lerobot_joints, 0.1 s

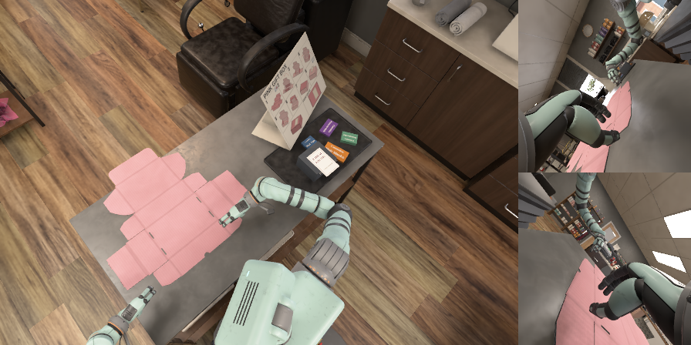R joints 13 51 -10 114 123 -66 -45, 409 -176 50, 20 48 -85, 13 85 51, 25, tips 13 21 105, 18 58 105, 3 58 106. L joints 16 64 -21 112 140 -54 -65, 410 187 52, 20 -53 -82, -10 82 -56, 25, tips 13 -21 105, 18 -58 105, 3 -58 105. Torso joints 237. Base. Camera 78 81 1252, 29 -36 -89, -73 -68 4
{"right_j1.pos": 13.1, "right_j2.pos": 50.5, "right_j3.pos": -10.1, "right_j4.pos": 114.5, "right_j5.pos": 123.2, "right_j6.pos": -66.3, "right_j7.pos": -45.4, "right_grip.pos": 31, "right_thumb_x.pos": 12.5, "right_thumb_y.pos": 20.7, "right_thumb_z.pos": 104.7, "right_index_x.pos": 17.9, "right_index_y.pos": 58.4, "right_index_z.pos": 105.5, "right_middle_x.pos": 3.3, "right_middle_y.pos": 58.1, "right_middle_z.pos": 105.5, "left_j1.pos": 16.5, "left_j2.pos": 63.6, "left_j3.pos": -21.3, "left_j4.pos": 111.8, "left_j5.pos": 140.0, "left_j6.pos": -53.5, "left_j7.pos": -64.6, "left_grip.pos": 31, "left_thumb_x.pos": 12.5, "left_thumb_y.pos": -20.7, "left_thumb_z.pos": 104.7, "left_index_x.pos": 17.8, "left_index_y.pos": -57.9, "left_index_z.pos": 105.2, "left_middle_x.pos": 3.4, "left_middle_y.pos": -58.0, "left_middle_z.pos": 105.1, "t1.pos": 237.0, "forward.pos": 0.0, "left.pos": 0.0, "turn_left.pos": 0.0}

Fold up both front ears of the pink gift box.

{"right_j1.pos": 12.3, "right_j2.pos": 49.1, "right_j3.pos": -8.4, "right_j4.pos": 111.5, "right_j5.pos": 129.2, "right_j6.pos": -69.2, "right_j7.pos": -50.8, "right_grip.pos": 31, "right_thumb_x.pos": 12.7, "right_thumb_y.pos": 20.8, "right_thumb_z.pos": 104.7, "right_index_x.pos": 18.0, "right_index_y.pos": 58.7, "right_index_z.pos": 105.7, "right_middle_x.pos": 3.3, "right_middle_y.pos": 58.1, "right_middle_z.pos": 105.5, "left_j1.pos": 16.0, "left_j2.pos": 62.7, "left_j3.pos": -20.6, "left_j4.pos": 111.1, "left_j5.pos": 141.2, "left_j6.pos": -54.6, "left_j7.pos": -65.9, "left_grip.pos": 31, "left_thumb_x.pos": 12.7, "left_thumb_y.pos": -20.2, "left_thumb_z.pos": 104.7, "left_index_x.pos": 17.8, "left_index_y.pos": -58.0, "left_index_z.pos": 105.2, "left_middle_x.pos": 3.5, "left_middle_y.pos": -58.1, "left_middle_z.pos": 105.0, "t1.pos": 237.0, "forward.pos": -0.1, "left.pos": -0.1, "turn_left.pos": 0.0}
